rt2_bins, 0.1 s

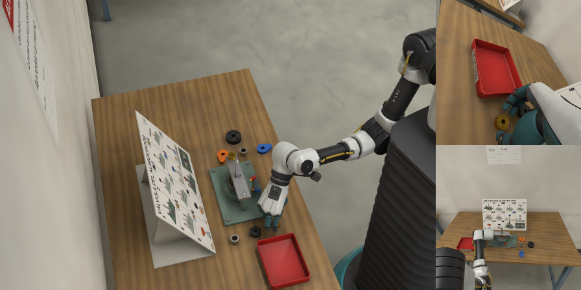R 476 -190 31, 1 0 -100, 82 58 1, 35, tips 15 22 124, 24 71 125, 5 72 125, -10 42 57, -22 41 53. Base. Camera 1062 681 1562, -28 -61 -74, -88 48 -5

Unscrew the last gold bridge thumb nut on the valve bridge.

0 125 123 142 128 128 128 154 128 129 128 128 127 128 128 127 128 128 128 129 128 127 129 128 128 128
